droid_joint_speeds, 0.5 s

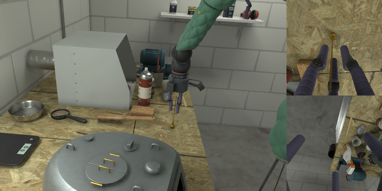R joints -30 21 14 81 -18 75 37, 495 7 468, 0 0 -100, 0 100 0, 102. L joints 17 26 39 81 -36 34 83, 505 299 102, 0 0 -100, -94 35 0, 26. Torso joints 415. Camera -78 1029 587, 66 -61 -42, -66 -75 6

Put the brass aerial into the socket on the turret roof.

[0.00, 0.00, 0.00, 0.00, 0.00, 0.00, 0.00, 0.00, -0.01, 0.00, 0.01, 0.00, -0.02, 0.01, 0.03, 1.00, 0.000]
